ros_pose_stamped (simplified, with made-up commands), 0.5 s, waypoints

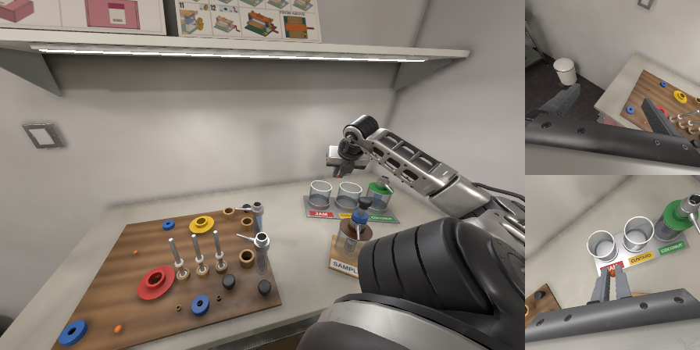R 268 -646 1080, 26 -45 -86, -87 -50 0, 11. L 450 247 1168, 82 -17 -54, -20 -98 1, 110. Base. Head -48 29. Camera 101 -67 1371, 59 -65 -48, -74 -67 0
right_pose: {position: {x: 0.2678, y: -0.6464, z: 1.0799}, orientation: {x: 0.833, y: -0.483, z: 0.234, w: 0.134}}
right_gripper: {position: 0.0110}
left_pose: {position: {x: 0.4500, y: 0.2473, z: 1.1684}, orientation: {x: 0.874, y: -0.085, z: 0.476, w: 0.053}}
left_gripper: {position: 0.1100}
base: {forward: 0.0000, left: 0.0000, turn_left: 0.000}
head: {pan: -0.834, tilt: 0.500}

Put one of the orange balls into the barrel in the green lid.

right_pose: {position: {x: 0.1747, y: -0.8192, z: 1.0789}, orientation: {x: 0.820, y: -0.505, z: 0.231, w: 0.142}}
right_gripper: {position: 0.0003}
left_pose: {position: {x: 0.4500, y: 0.2472, z: 1.1686}, orientation: {x: 0.874, y: -0.085, z: 0.476, w: 0.052}}
base: {forward: 0.0001, left: -0.0001, turn_left: 0.000}
